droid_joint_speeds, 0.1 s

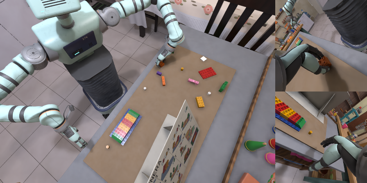R joints 79 89 -67 121 80 -70 82, 543 -289 90, 0 0 -100, 100 0 0, 76, tips 12 -5 104, 17 84 105, 3 84 105. L joints 48 97 -50 102 154 -72 -66, 437 369 30, 0 0 -100, -2 100 0, 33, tips 13 -16 104, 18 -60 105, 4 -62 105. Torso joints 146. Base. Camera 833 -95 819, -38 23 -90, 63 78 -6

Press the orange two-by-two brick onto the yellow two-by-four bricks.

[0.00, 0.00, 0.00, 0.00, 0.00, 0.00, 0.00, 0.05, 0.000, 0.000, 0.000, 0.000, 0.000, 0.000, 0.000, 0.000, 0.000, 0.00, 0.00, 0.00, 0.00, 0.00, 0.00, 0.00, 0.69, -0.005, -0.012, 0.000, 0.000, 0.011, 0.000, 0.000, 0.015, 0.000, 0.000, 0.000, 0.000, 0.00]
